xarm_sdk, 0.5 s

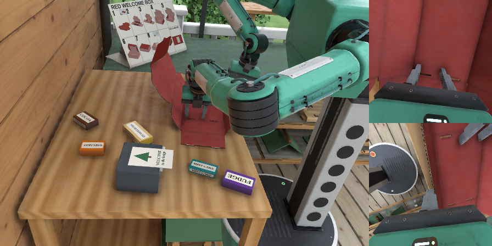R 324 -48 61, 19 0 -98, 98 -6 19, 0. L 481 60 17, -1 -26 -97, -100 3 0, 50. Base. Camera 571 1011 605, -5 -83 -55, -100 0 8
right.set_servo_cartesian([323.9, -47.8, 60.8, 169.3, -0.6, 86.9])
right.set_gripper_position(0)
left.set_servo_cartesian([481.4, 60.0, 16.8, -179.8, -15.0, -92.0])
left.set_gripper_position(389)
base.move(0.0, 0.0, 0.0)

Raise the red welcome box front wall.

right.set_servo_cartesian([384.9, -50.3, 55.0, 169.6, -0.9, 86.9])
right.set_gripper_position(1)
left.set_servo_cartesian([480.9, 61.1, 3.5, -179.8, -14.8, -92.4])
base.move(-0.1, 0.0, 0.0)
